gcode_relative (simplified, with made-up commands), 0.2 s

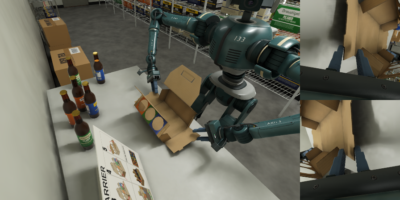R 400 -189 862, 27 72 -64, -1 -67 -75, 22. L 403 190 864, 29 -71 -64, 0 -67 74, 29. Base. Camera 855 501 1507, -39 -65 -65, -86 51 1

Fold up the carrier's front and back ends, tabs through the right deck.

T1 G91 G1 X6.1 Y-14.2 Z6.6 A-2.7 B1.3 C1.2 S30.8
T2 G91 G1 X5.7 Y13.7 Z7.1 A2.6 B1.6 C-1.0 S32.1
